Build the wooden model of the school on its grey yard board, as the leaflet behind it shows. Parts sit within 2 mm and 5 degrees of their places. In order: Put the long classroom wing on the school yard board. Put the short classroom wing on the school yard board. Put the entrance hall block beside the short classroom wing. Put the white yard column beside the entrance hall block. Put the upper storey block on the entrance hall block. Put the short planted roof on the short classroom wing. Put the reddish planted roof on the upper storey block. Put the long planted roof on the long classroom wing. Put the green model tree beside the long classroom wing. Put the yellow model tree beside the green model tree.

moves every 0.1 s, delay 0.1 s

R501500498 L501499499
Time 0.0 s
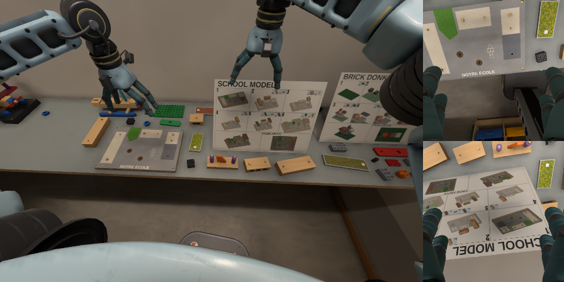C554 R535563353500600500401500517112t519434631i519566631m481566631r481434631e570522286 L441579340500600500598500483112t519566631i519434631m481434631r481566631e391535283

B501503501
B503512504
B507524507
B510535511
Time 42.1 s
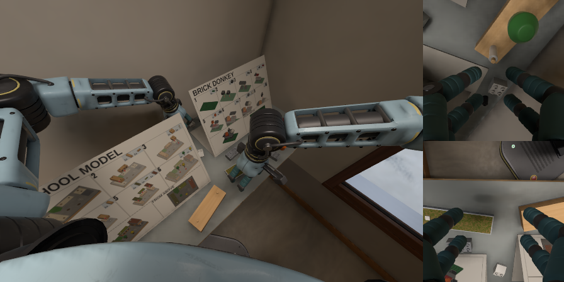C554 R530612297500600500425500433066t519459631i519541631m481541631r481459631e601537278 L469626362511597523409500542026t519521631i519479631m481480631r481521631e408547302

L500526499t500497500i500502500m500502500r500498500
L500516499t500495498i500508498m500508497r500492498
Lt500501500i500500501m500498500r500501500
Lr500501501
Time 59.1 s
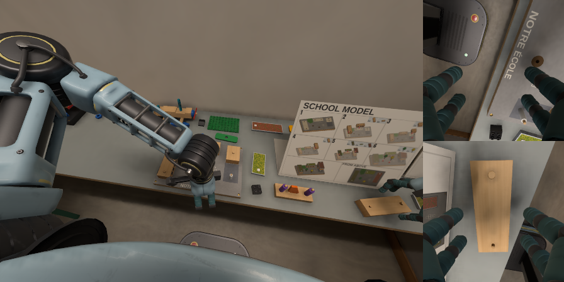C554 R653628281500600500508500400066t519459631i519541631m481541631r481459631e629554211 L496620288500600500486500599069t519542631i519457631m481457631r481543631e430534309

R499529500
R499532500t500502500i500496500m500496500r500504500
R499529500t500507499i500488499m500488499r500512499
R499520499500500500500t500503500i500495500m500495500r500505500
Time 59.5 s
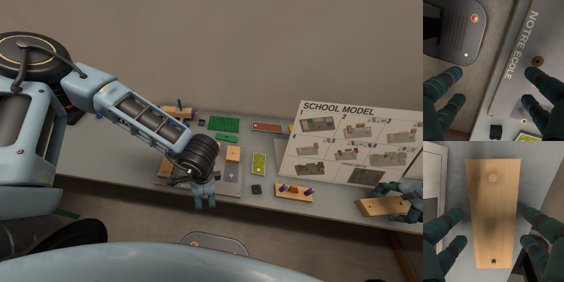C554 R653638282500600500509500400061t519461631i519538631m481538631r481462631e629554215 L496620288500600500486500599069t519542631i519457631m481457631r481543631e430534309

R499510499t500501500i500501500m500501500r500499500
Rt500498500
hold
Rt500511500i500495500m500495500r500505500
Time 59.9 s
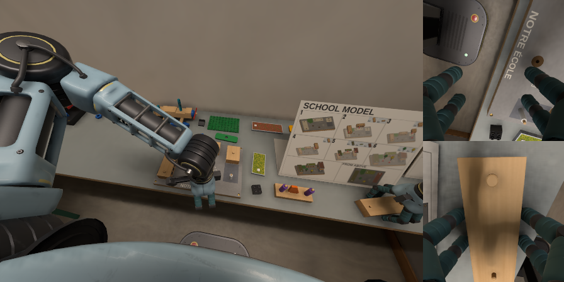C554 R653641282500600500509500400060t519461631i519538631m481538631r481462631e629553216 L496620288500600500486500599069t519542631i519457631m481457631r481543631e430534309

Rt500511500i500490500m500489500r500511500
Rt500506499i500489499m500489499r500511499
Rt500513496i500475494m500476494r500524494
Rt500523492i500462486m500463486r500536487
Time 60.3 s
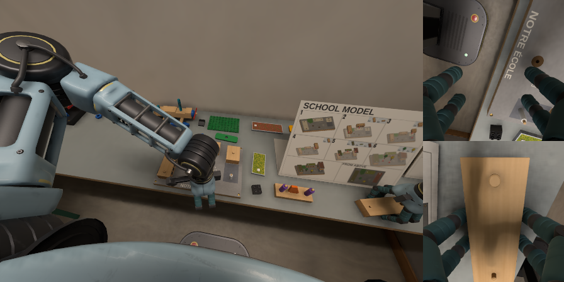C554 R653641282500600500509500400048t519468630i519533631m481533631r481468631e629553216 L496620288500600500486500599069t519542631i519457631m481457631r481543631e430534309

Rt500526492i500460485m500461485r500539485
Rt500524493r500538485
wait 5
R498498500
hold
hold
hold
R499491499
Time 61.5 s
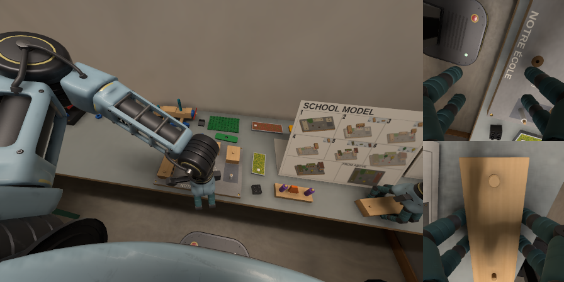C554 R653641282500600500509500400047t519469630i519532631m481532631r481469631e629553216 L496620288500600500486500599069t519542631i519457631m481457631r481543631e430534309

R499480499
R499461499
R499444499
R499430499
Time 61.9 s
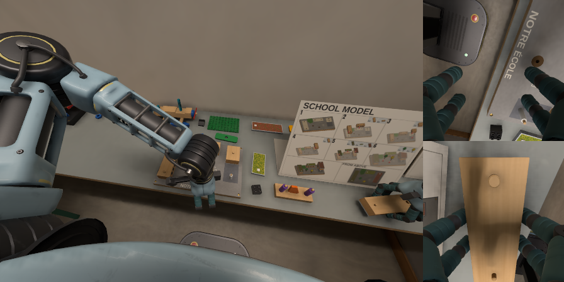C554 R653631282500600500509500400047t519469630i519532631m481532631r481469631e629554212 L496620288500600500486500599069t519542631i519457631m481457631r481543631e429534309

R497423500
R487424502500497500500
R473431507500493500500
R454450513499488500500
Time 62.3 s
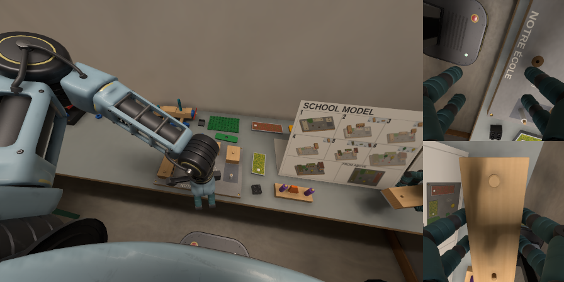C554 R650607283500600501512501401047t519469630i519532631m481532631r481469631e628553209 L496620288500600500486500599069t519542631i519457631m481457631r481543631e429534309

R438470518499484500500
R427486521499481500500
R422494523499479501500
R420498523500478501500
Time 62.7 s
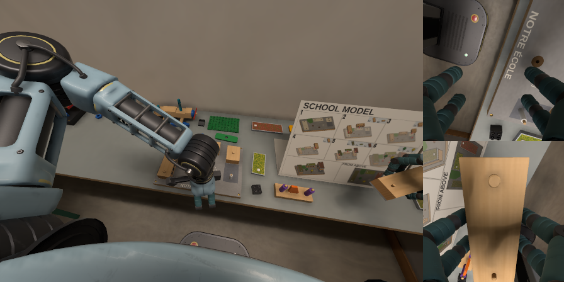C554 R629599289501600500531500405047t519469630i519532631m481532631r481469631e629551213 L496620288500600500486500599069t519542631i519457631m481457631r481543631e430534309

R420499523500477501500
R419500523500475501500
R419499523500474501500e499484549
R419499523500474501500e495481556
